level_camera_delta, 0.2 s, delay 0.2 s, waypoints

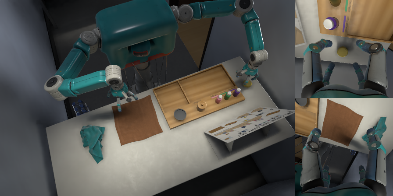R -192 995 494, 1 100 0, -99 1 11, 126, tips 0 -73 123, 72 0 123, 0 72 123, -72 0 123. L 550 1219 723, 0 100 -2, -96 0 28, 77, tips 0 46 123, 44 0 123, 0 -44 123, -45 0 124. Base. Camera 1355, -6 90 44, 100 6 0

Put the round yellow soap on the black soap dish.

R500499499500500500500t500500500i500500500m500500500r500500500 L560540520499500499496t500498500i499500500m500501500r500500500 B501500500
